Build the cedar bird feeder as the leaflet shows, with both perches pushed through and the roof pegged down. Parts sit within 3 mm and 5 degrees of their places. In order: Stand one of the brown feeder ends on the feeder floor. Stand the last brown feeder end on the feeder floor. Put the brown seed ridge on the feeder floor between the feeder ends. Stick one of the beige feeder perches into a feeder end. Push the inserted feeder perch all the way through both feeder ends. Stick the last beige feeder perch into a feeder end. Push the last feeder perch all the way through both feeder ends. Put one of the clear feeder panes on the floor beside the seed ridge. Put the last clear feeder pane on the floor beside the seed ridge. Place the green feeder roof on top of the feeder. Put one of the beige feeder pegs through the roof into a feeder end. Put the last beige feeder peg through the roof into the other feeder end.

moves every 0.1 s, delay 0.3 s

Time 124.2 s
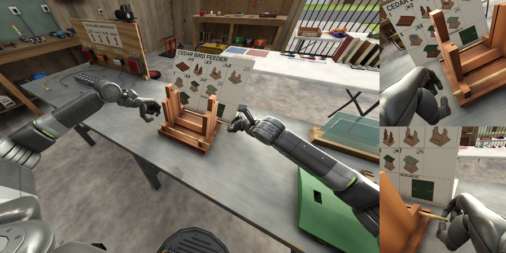C545 R544608363446578532550500587000t518536606i519554608m506544565r490542559l479541553e610584267 L458599370527595484450500414008t518470606i518437608m507457574r490460566l478461559e384565296 E516540

R496499501
R494499502
R495499503
R496499501
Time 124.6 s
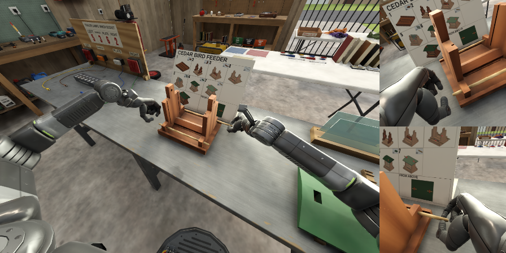C545 R544608363445577532550500586000t518536606i519554608m506544565r490542559l479541553e610584268 L458599370527595484450500414008t518470606i518437608m507457574r490460566l478461559e384565296 E516540

hold
hold
R501499499
R500499500e501497501
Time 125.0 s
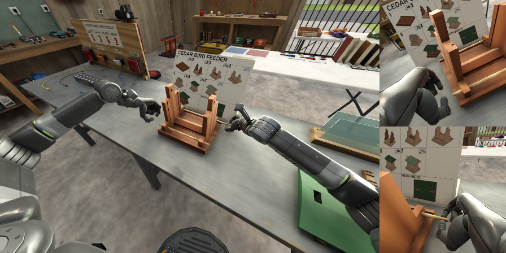C545 R542608365445578532550500586000t518536606i519554608m506544565r490542559l479541553e608585269 L458599370527595484450500414008t518470606i518437608m507457574r490460566l478461559e384565296 E516540

R495499502
R490498505
R487499506
R487499507
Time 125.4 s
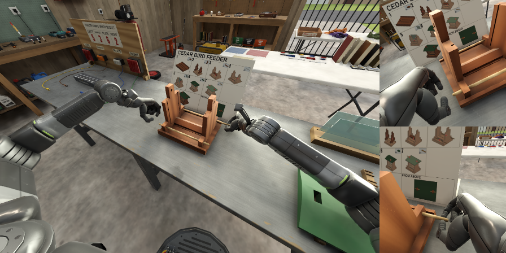C545 R541608365445577532550500586000t518536606i519554608m506544565r490542559l479541553e608584269 L458599370527595484450500414008t518470606i518437608m507457574r490460566l478461559e384565296 E516540

R487499507
R487498506i501497499m500500501
R492498503t500502500
hold
